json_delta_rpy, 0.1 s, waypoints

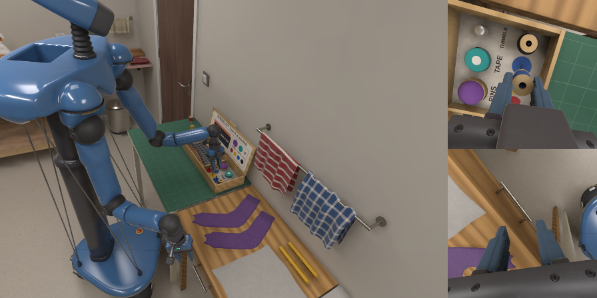R 439 -410 92, 26 0 -97, -97 1 -26, 40. L 575 140 110, 14 -22 -97, -86 -51 -1, 29. Base. Camera 468 -1004 1108, 9 79 -60, 99 -4 10

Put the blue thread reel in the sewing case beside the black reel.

{"right": {"position": {"x": 0.5, "y": -0.1, "z": 0.1}}, "left": {"position": {"x": 3.7, "y": -6.2, "z": -4.0}, "rotation": {"roll": -0.1, "pitch": 0.2, "yaw": 0.4}, "grip": 0.25}, "base": {"forward": -0.1, "left": 0.5, "turn_left": 0.0}}
